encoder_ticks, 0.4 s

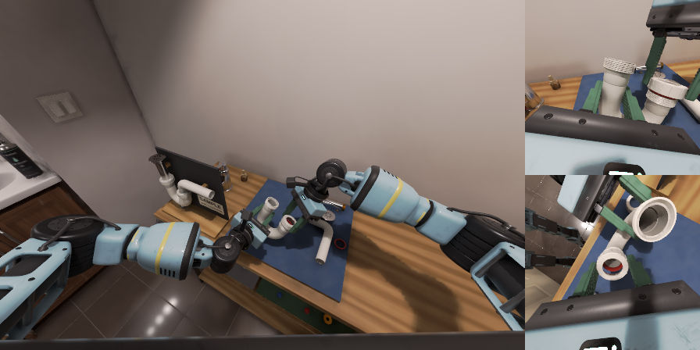R joints 72 36 -69 95 -89 78 -52, 446 -95 969, -12 47 -87, 97 25 0, 52. L joints 76 27 -108 107 -30 -54 -94, 492 -20 965, 82 -54 -20, -58 -75 -32, 35. Torso joints 511. Base. Camera 107 -1 1446, 77 -1 -64, -1 -100 0
2862,2457,1268,3132,1033,2932,1455,52,2909,2355,822,3270,1712,1437,983,35,511,0,0,2048

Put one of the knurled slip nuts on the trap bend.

2853,2447,1262,3127,1022,2921,1456,42,2909,2355,822,3270,1712,1437,983,25,511,0,0,2048
